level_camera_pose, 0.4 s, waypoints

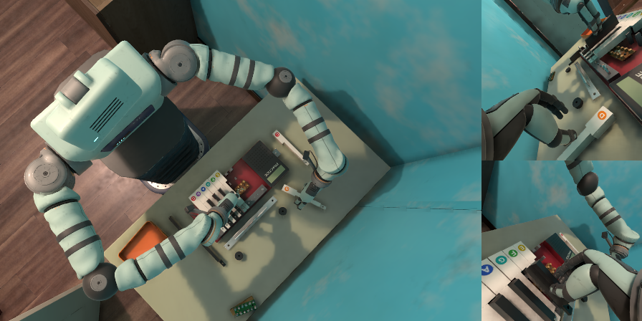R -21 1112 10, 4 100 4, 71 -5 70, 5, tips 13 29 104, 20 47 105, 5 47 106. L 224 1141 21, -7 99 -12, 47 14 87, 30, tips 12 -18 104, 20 -60 105, 5 -61 105. Base. Camera 1208, 1 99 13, 100 -1 0
R495778252504600504571495570005t500500500i500500500m500500500 L556785255493599488547514587030t500500500i500500500m500500500 B500500500

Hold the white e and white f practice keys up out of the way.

R478776228503600504571495570000t502516494i499492497m499493497 L518780258492599490560512579030t500501500
